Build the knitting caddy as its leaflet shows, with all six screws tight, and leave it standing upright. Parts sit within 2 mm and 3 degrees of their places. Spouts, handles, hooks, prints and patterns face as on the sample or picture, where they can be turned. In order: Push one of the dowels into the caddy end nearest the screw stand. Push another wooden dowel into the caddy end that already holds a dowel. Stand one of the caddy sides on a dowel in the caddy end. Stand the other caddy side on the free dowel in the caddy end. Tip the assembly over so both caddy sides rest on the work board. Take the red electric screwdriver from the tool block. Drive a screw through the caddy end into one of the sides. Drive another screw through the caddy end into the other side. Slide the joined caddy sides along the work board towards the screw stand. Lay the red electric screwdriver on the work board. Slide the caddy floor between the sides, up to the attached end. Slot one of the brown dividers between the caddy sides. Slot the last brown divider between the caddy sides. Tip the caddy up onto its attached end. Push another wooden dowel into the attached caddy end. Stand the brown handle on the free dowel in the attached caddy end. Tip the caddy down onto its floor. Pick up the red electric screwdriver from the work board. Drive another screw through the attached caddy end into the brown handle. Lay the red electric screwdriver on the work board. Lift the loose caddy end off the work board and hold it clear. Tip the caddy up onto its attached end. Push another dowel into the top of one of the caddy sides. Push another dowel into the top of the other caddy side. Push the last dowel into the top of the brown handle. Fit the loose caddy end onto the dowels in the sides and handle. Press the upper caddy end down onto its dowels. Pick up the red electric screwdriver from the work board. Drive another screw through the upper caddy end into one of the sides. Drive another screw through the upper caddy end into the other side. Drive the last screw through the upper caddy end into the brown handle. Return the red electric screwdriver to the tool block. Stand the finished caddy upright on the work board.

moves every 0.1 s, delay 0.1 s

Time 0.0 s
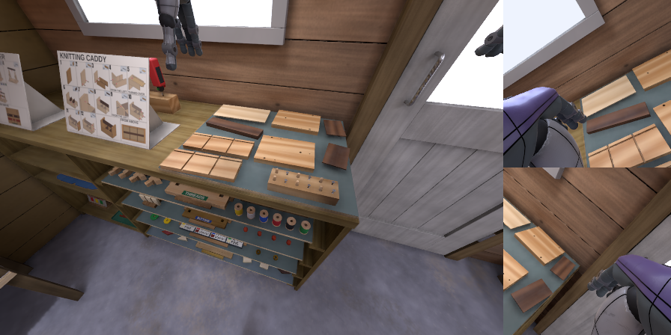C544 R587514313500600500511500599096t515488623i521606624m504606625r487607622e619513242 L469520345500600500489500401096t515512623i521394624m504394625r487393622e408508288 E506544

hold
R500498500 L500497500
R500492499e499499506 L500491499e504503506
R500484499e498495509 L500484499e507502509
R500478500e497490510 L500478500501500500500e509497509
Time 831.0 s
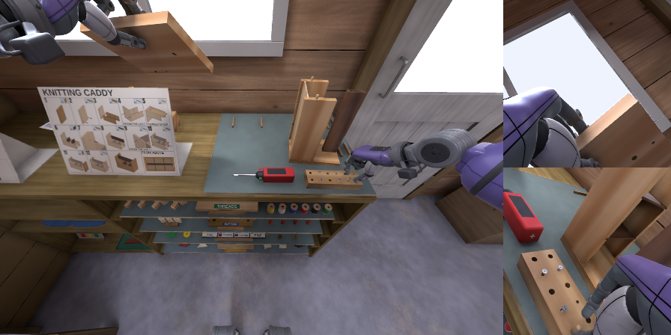C549 R581611335500600500451500587009t515530624i515564626m507544574r490540566e623547249 L451520344520565574483576438012t514467624i522439625m503440625r489457556e378530250 E501549

R500508501
R500506500
hold
hold
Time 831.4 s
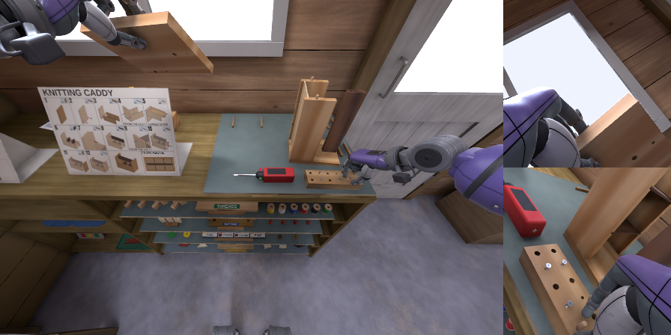C549 R581614336500600500451500587009t515530624i515564626m507544574r490540566e622547249 L451520344520565574483576438012t514467624i522439625m503440625r489457556e378530250 E501549

R501500500
hold
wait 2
Rt500506500i501493500
hold
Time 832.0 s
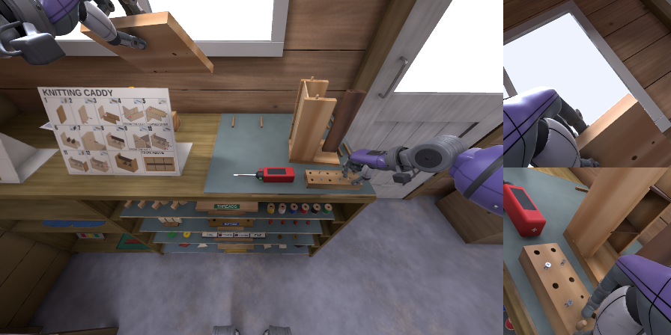C549 R582614336500600500451500587007t515531625i515563626m507544574r490540566e622547249 L451520344520565574483576438012t514467624i522439625m503440625r489457556e378530250 E501549

Ri501493500
Rt500505500i501493500
Rt499505500i500493500 Lt501464483i499517493
Rt500501500i500497499
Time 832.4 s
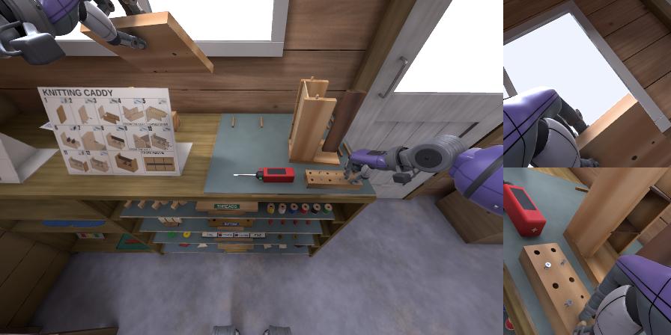C549 R582614336500600500451500587000t515536625i516556627m507544574r490540566e622547249 L451520344520565574483576438012t514467624i523439625m503440625r489457556e378530250 E501549

Rt501505498i501493497m500500499r500500499
Rm500500497r500500497
Rt501508497i501493498
Rt500507498m500500497r500500497
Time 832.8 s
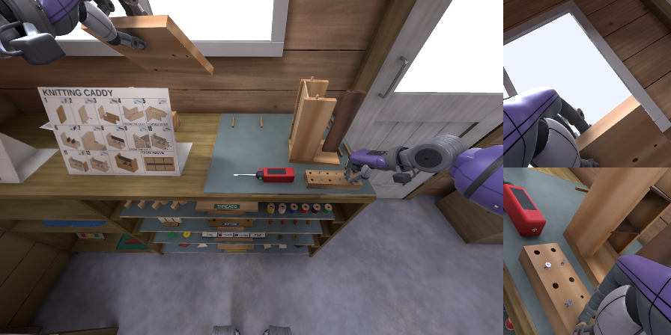C549 R582614336500600500451500587000t515536624i516555626m507544571r490541564e622547249 L451520344520565574483576438012t514467625i525440625m503440625r489457556e378530250 E501549

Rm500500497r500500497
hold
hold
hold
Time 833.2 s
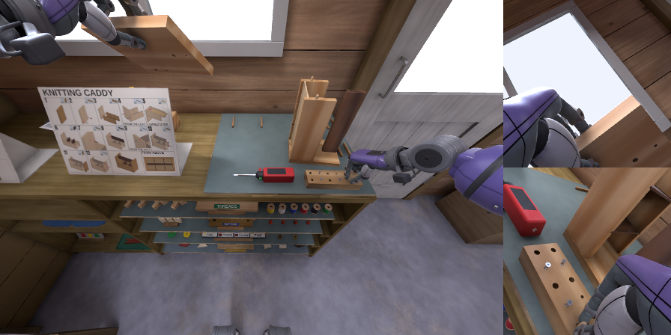C549 R582614336500600500451500587000t515536624i516555626m507544568r490541560e622547249 L451520344520565574483576438012t514467625i525440625m503440625r489457556e378530250 E501549

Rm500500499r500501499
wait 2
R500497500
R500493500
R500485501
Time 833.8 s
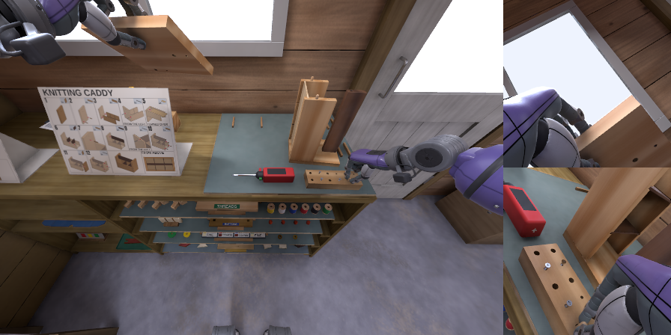C549 R582613336500600500451500587000t515536624i516555626m507544568r490542560e622547249 L451520344520565574483576438012t514467625i525440625m503440625r489457556e378530250 E501549

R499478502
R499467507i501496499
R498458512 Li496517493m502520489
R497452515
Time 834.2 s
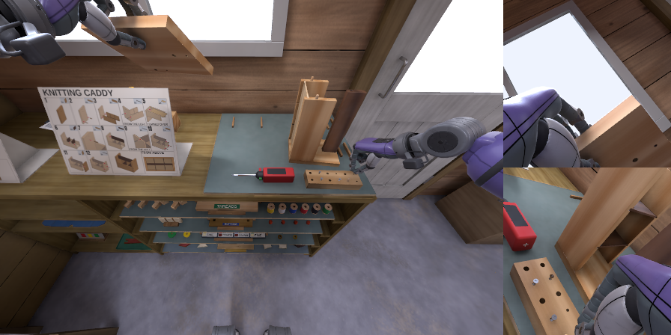C549 R581599339500600500451500587000t515539624i517551625m507544568r490542560e622544250 L451520344520565574483576438012t514467625i524440625m503440625r489457556e378530250 E501549

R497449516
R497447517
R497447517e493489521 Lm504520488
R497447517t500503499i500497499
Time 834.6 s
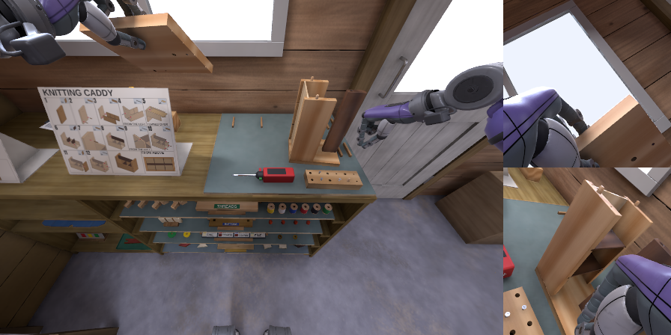C549 R580577346500600500451500587000t515539624i517551625m507544568r490542560e620541258 L451520344520565574483576438012t513467625i523440625m502441625r489457556e378530250 E501549

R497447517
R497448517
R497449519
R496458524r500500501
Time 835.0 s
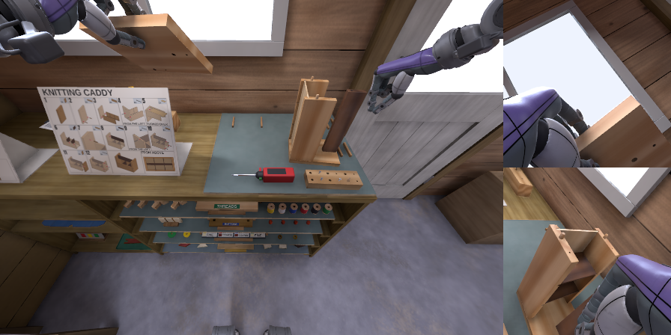C549 R578554353500600500451500587000t515539624i517551625m507544568r490542560e614535269 L451520344520565574483576438012t513467625i523440625m503441625r489457556e378530250 E501549

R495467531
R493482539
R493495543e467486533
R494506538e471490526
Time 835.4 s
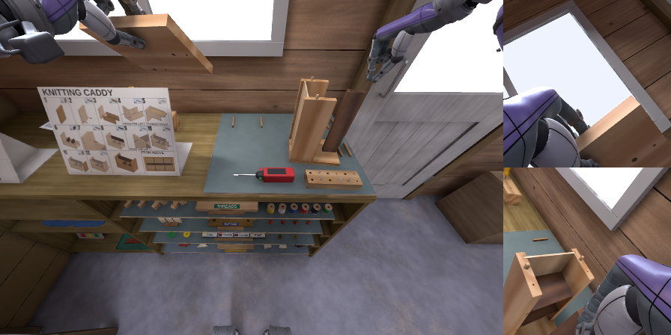C549 R576545369499600499450500587000t515539624i517551625m507544568r490542561e601529284 L451520344520565574483576438012t513467625i523440625m503441625r489457556e378530250 E501549

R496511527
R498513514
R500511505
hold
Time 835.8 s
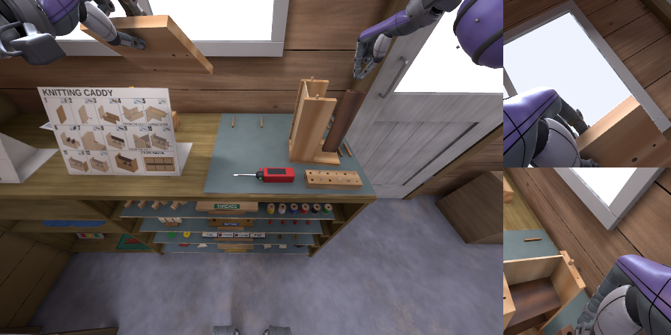C549 R574550377500600500451500587000t515539624i517551625m507544568r490542561e595529289 L451520344520565574483576438012t513467625i523440625m503441625r489457556e378530250 E501549

R501502500
hold
hold
R501500492t500502499i500498499m500500501
R503500483t500497500i499504500m500500503r500499502
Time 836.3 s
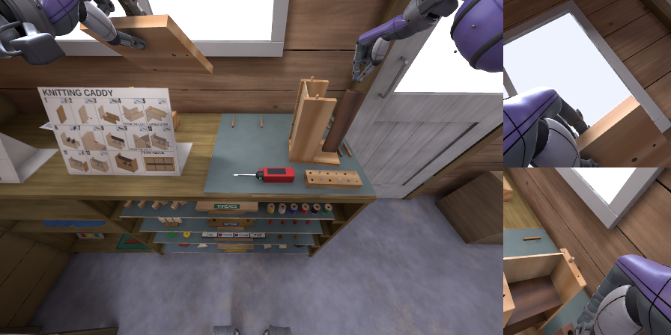C549 R575551375500600500451500587000t515539624i517551625m507544568r490542561e597529288 L451520344520565574483576438012t513467625i523440625m503441625r489457556e378530250 E501549

R505500471t500493500i498511500m500500506r500499505
R507502462t500491501i498512500r500499505
R507509458m500500502
R506518461m499500501
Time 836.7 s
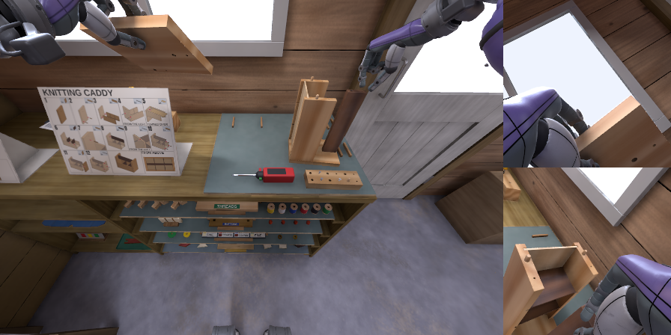C549 R577552361500600501451500587007t515531624i515562625m507544573r490540566e609534276 L451520344520564574483576438012t513467625i523440625m503441625r489457556e378530250 E501549

R505531467e525511464
R504540474
R504546478
R504547480
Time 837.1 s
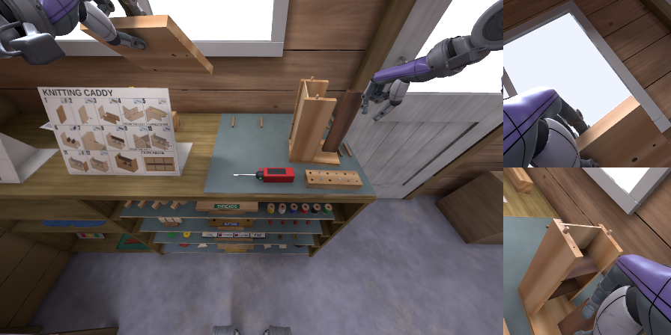C549 R579568349500600500451500587009t515530625i515563625m506544574r490540566e618539262 L451520344520565574483576438012t513467625i523440625m503441625r489457556e378530250 E501549

R504548481
R503548481
R503548481
R503549481
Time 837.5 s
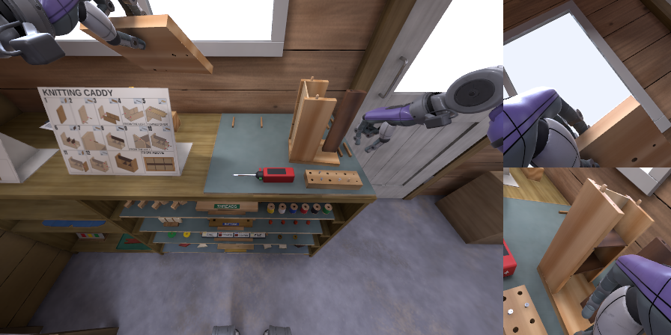C549 R581589340500600500451500587009t515529625i515563625m506544574r490540566e622543252 L451520344520565574483576438012t513467625i523440625m503441625r489457556e378530250 E501549

R503546485
R502542489
R501533494
R500522497
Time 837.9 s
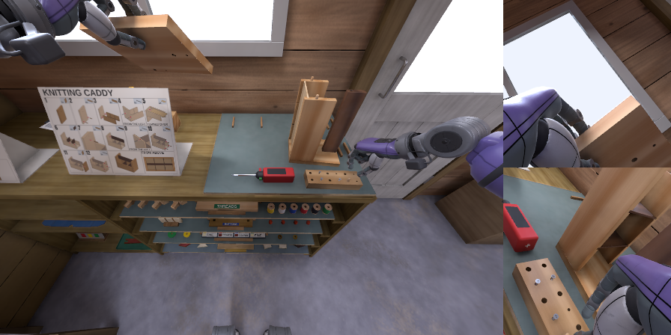C549 R581607336500600500451500587009t515529625i515563625m506544574r490540566e623546248 L451520344520565574483576438012t513467625i523440625m503441625r489457556e378530250 E501549

R500510499
R500503500
hold
Li498518492m502520489
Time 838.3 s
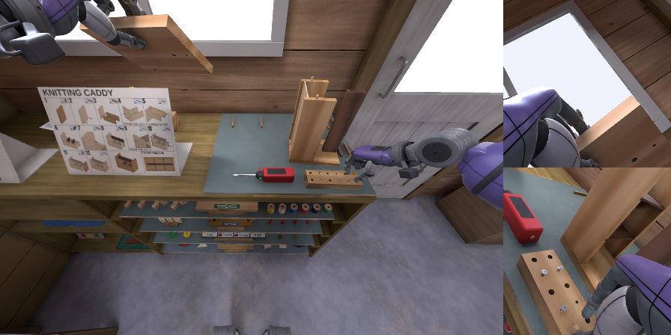C549 R582609335500600500451500587009t515529625i515563625m506544574r490540566e623547248 L451520344520565574483576438012t513467625i523440625m503441625r489457556e378530250 E501549

R500500500
R500502500
R500505500 Lm500518490
R500509501e499501503
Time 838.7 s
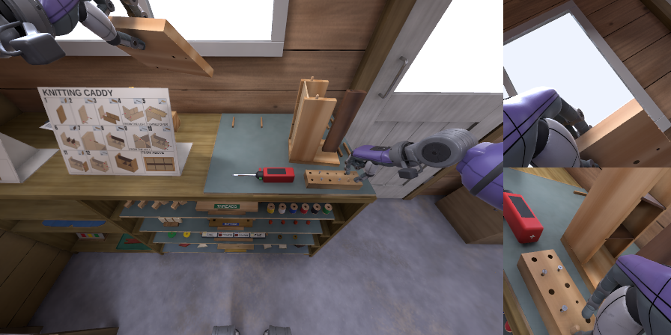C549 R581610335500600500451500587009t515529625i515563625m506544574r490540566e623547248 L451520344520565574483576438012t513467625i524441624m505440625r489457556e378530250 E501549

R500511501e499500503
R500509501 Lt504463483m501520489
R500506500
R500504500
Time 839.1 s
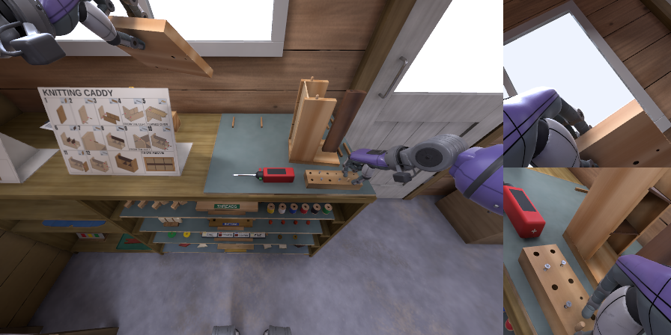C549 R581614336500600500451500587009t515529625i515563625m506544574r490540566e622547249 L451520344520565574483576438011t512468625i524443624m509440625r489457556e378530250 E501549

Lt505463483m497516492
Lt508463483m495515493
Lt510462482m495516492
Lt511463482i496513494m496518491
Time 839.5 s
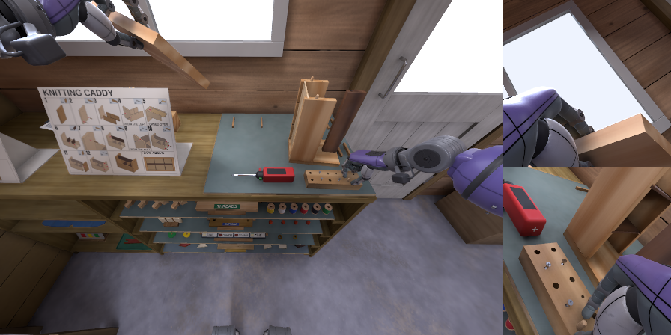C549 R581615336500600500451500587009t515529625i515563625m506544574r490540566e622548249 L451520344520565574483576438011t509467624i524444623m508438625r489457556e378530250 E501549

Lt511462482m497520489
hold
R501500500 Lt511463482i498514494m499521488
Lt507463482i500517493m505520488
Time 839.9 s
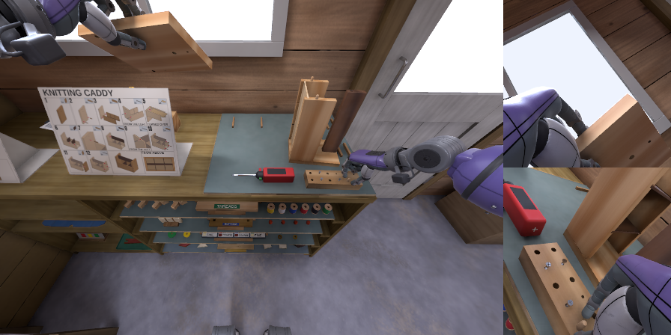C549 R582615336500600500451500587009t515529625i515563625m506544574r490540566e622548249 L451520344520565574483576438011t517468625i520439625m502443623r489457556e378530250 E501549

Lt503462482m503517491
Lt499463482i499518493m499513494
Rt500504500i500499501 Li497519492
Rt500506500i501496501
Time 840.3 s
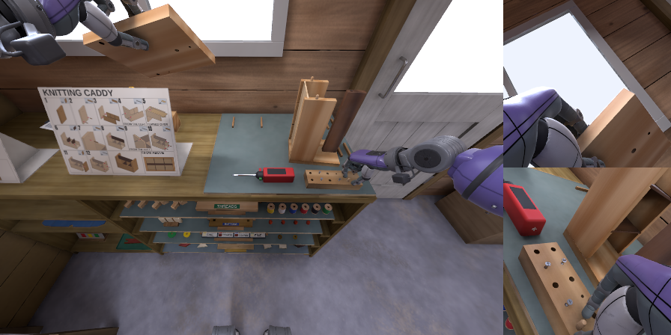C549 R582615336500600500451500587008t515530625i515563625m506544574r490540566e622548249 L451520344520565574483576438011t518467625i522439625m506443624r489457556e378530250 E501549

Rt500506500
Rt500505500i501493500 Lt499463482i500517493m499514492
Rt500505500i500492500
Rt500505500i500492499
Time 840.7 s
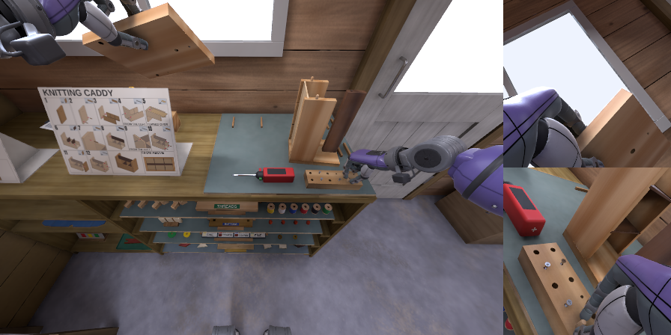C549 R582614336500600500451500587000t515537625i516558627m506544574r490540566e622548249 L451520344520565574483576438012t518467625i522439625m506442624r489457556e378530250 E501549

Rt500502500
Rt501505498i501493498r500500499
Rt501508497i502491497m501500497r500500497
Rt501510497
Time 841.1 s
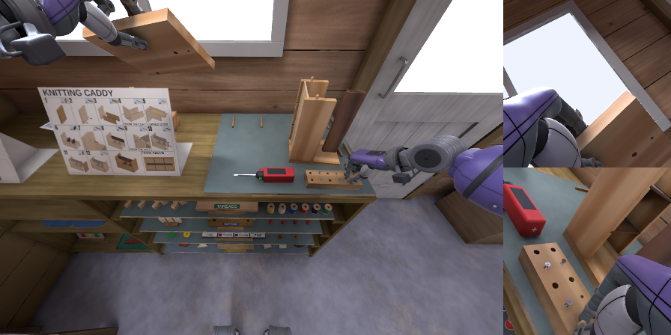C549 R582614336500600500451500587000t515537625i516555626m506544573r490540565e622548249 L451520344520565574483576438012t516467625i522439625m506441625r489457556e378530250 E501549

Ri502490497m500500497r500500497 Lt500463482i498518492m499516491
Rt501508498i501491498m500500497r500500497
Rt501509497i501490497m500500497
Rm500500497r500500497
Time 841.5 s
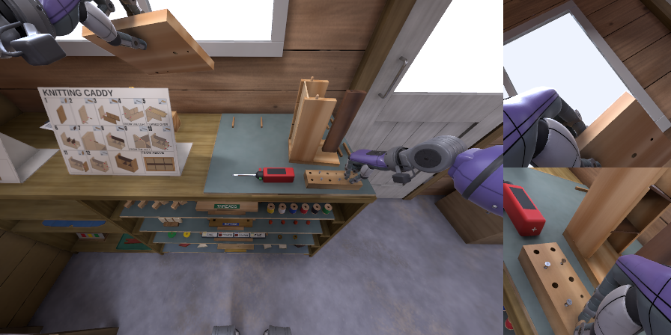C549 R582614336500600500451500587000t515537625i516555627m506544569r490540561e622548249 L451520344520565574483576438012t515467625i521439625m505441625r489457556e378530250 E501549

Rm500500497r500501498 Li500517493m500517490
Rr500501498
Lt501464483m502518490
R500500500 Li498518493m505520489
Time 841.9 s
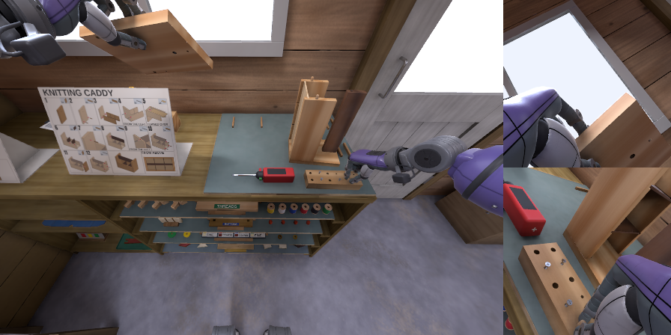C549 R582614336500600500451500587000t515537625i516555626m506544566r490541559e622548249 L451520344520565574483576438011t514467625i522440625m500442624r489457556e378530250 E501549

R500497500
R500494500t501508498i501492498r500501500
R500490500t501507498i501493498 Lt500463482i499517493m501517490
R500488499m500500501r500500501
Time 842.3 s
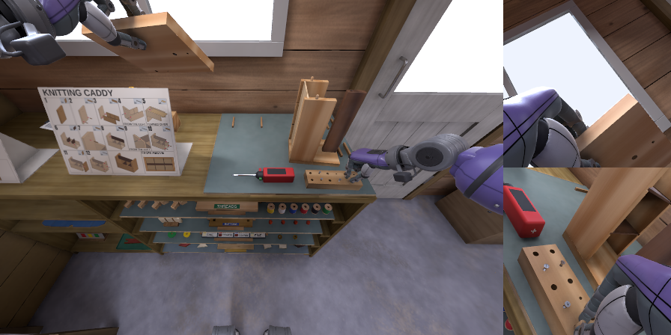C549 R582612336500600500451500587000t515537625i516555627m506544566r490542559e622547249 L451520344520565574483576438012t514467625i521440625m505441624r489457556e378530250 E501549

R500489500
R500491500
R499495500
Lt505464483
